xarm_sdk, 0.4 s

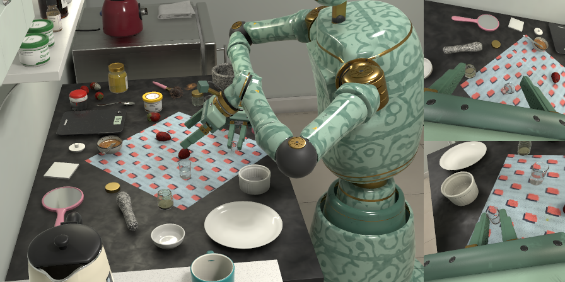R 423 22 57, 27 78 -56, 95 -31 2, 20. L 562 172 187, 76 -10 -65, -13 -99 0, 101. Base. Camera 565 1678 1016, -4 -87 -49, -100 6 -3
right.set_servo_cartesian([422.8, 21.9, 57.2, 177.9, -55.9, 73.7])
right.set_gripper_position(156)
left.set_servo_cartesian([561.8, 171.7, 186.9, -179.9, -49.7, -7.6])
left.set_gripper_position(780)
base.move(0.0, 0.0, 0.0)

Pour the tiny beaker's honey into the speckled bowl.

right.set_servo_cartesian([400.3, 29.2, 26.9, 180.2, -56.2, 74.6])
right.set_gripper_position(118)
left.set_servo_cartesian([562.0, 171.4, 186.8, -179.9, -49.7, -7.6])
base.move(-0.1, 0.0, 0.0)
